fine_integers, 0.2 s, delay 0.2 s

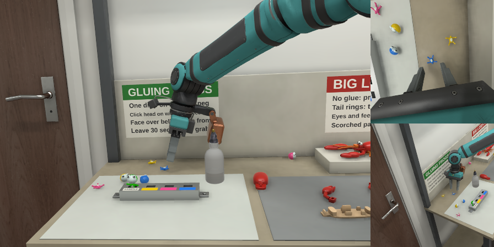R 695 273 846, 6 27 -96, 97 -23 0, 40. Camera -199 451 1122, 95 -24 -20, -25 -97 -5
69492,27347,84628,-23102,-18326,-3213,4029

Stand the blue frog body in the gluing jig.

69630,27827,82456,-22497,-18987,-3092,4029
